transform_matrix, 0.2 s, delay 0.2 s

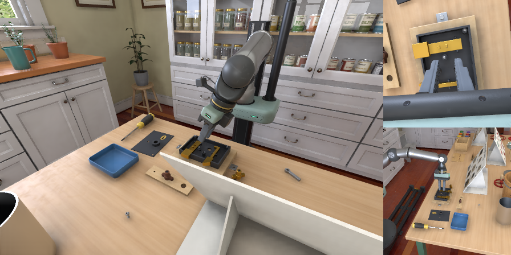R 711 77 81, 5 -36 -93, -99 8 -8, 23. Base. Camera 1128 287 397, -73 -45 -52, -52 85 -1
matrix: -0.102 -0.994 0.046 0.711 -0.931 0.080 -0.356 0.077 0.351 -0.079 -0.933 0.081; gripper: 0.023
base: 0.000 0.000 0.000

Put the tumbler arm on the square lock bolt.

matrix: -0.267 -0.953 0.147 0.683 -0.964 0.264 -0.038 0.188 -0.003 -0.151 -0.988 0.085; gripper: 0.031
